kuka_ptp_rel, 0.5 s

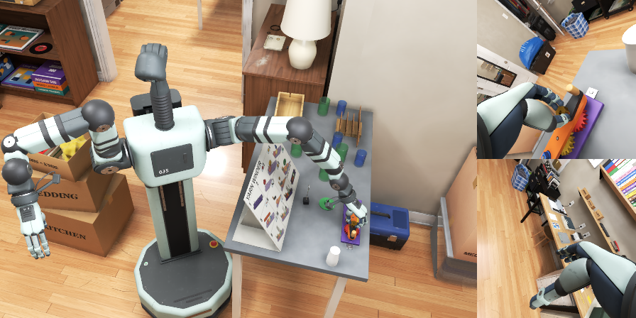R joints 157 -8 -81 109 -76 -26 -11, 381 -412 406, 0 0 -100, 100 0 0, 81, tips 13 -10 103, 18 89 104, 3 90 105, -11 90 102. L joints 125 36 -42 90 -20 9 -1, 419 614 70, -1 1 -100, -76 -65 0, 17, tips 14 -27 104, 19 -55 104, 5 -58 105, -8 -34 49. Torso joints 756. Base. Camera 1174 -143 1382, -66 25 -71, 34 94 1

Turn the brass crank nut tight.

R: PTP_REL {A1 -0.21, A2 0.16, A3 0.23, A4 -0.31, A5 0.10, A6 0.13, A7 0.21}
L: PTP_REL {A1 -10.45, A2 15.69, A3 1.43, A4 -29.37, A5 -33.42, A6 -23.11, A7 -30.30}
L: GRIP(1.9)
L: SET_thumb({thumb_x -1.4, thumb_y 0.6, thumb_z 0.1})
L: SET_ring({ring_x 0.0, ring_y -1.0, ring_z -1.0})
SET_base({forward -0.1, left 0.0, turn_left 0.05})
